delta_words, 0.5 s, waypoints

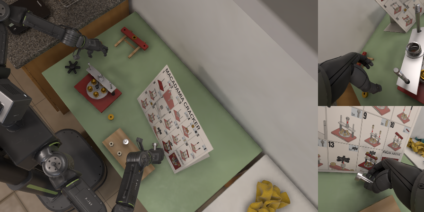R 48 1505 296, -10 93 35, 99 11 -2, 11, tips 13 26 105, 20 50 105, 5 49 105, -8 34 48, -18 35 43. L -238 1431 754, 0 100 -1, -97 0 -25, 55, tips 12 -5 105, 20 -73 106, 5 -73 105, -8 -33 55, -18 -33 50. Base. Camera 1550, 4 94 33, 100 -4 0

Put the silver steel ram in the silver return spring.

R left 46 up 28 away 59 tipaway 7 ccw 18 tipleft 14 close 11t502517494i499492497m499491496r500501499l500500500 L right 56 up 57 near 84 tipnear 15 ccw 9 tipright 8t500500500i500500500m500500500r500500500l500500499 B500500500
